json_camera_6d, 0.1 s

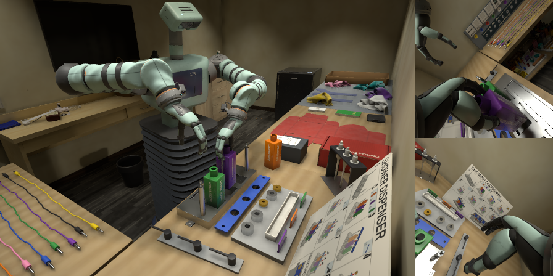R -42 20 623, 6 91 40, 71 25 -66, 67, tips 13 0 105, 20 79 105, 6 79 106. L 62 50 798, 6 92 39, 58 -35 74, 44, tips 13 -11 105, 20 -68 105, 5 -68 105. Base. Camera 544, -6 -92 -40
{"right": {"position": [-0.042, 0.020, 0.623], "rotation": [0.702, -0.325, 0.633, 0.710, 0.246, -0.660], "gripper": 0.067, "thumb": [0.013, 0.000, 0.105], "index": [0.020, 0.079, 0.105], "middle": [0.006, 0.079, 0.106]}, "left": {"position": [0.062, 0.050, 0.798], "rotation": [-0.815, -0.183, 0.549, 0.576, -0.351, 0.738], "gripper": 0.044, "thumb": [0.013, -0.011, 0.105], "index": [0.020, -0.068, 0.105], "middle": [0.005, -0.068, 0.105]}, "base": [0.000, 0.000, 0.000]}

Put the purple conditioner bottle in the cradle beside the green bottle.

{"right": {"position": [-0.041, 0.020, 0.623], "rotation": [0.702, -0.325, 0.633, 0.710, 0.246, -0.660], "gripper": 0.066, "thumb": [0.013, 0.000, 0.105], "index": [0.020, 0.079, 0.105], "middle": [0.006, 0.079, 0.106]}, "left": {"position": [0.064, 0.059, 0.806], "rotation": [-0.815, -0.171, 0.554, 0.575, -0.358, 0.735], "gripper": 0.030, "thumb": [0.015, -0.032, 0.101], "index": [0.019, -0.058, 0.104], "middle": [0.005, -0.057, 0.102]}, "base": [0.000, 0.000, 0.000]}
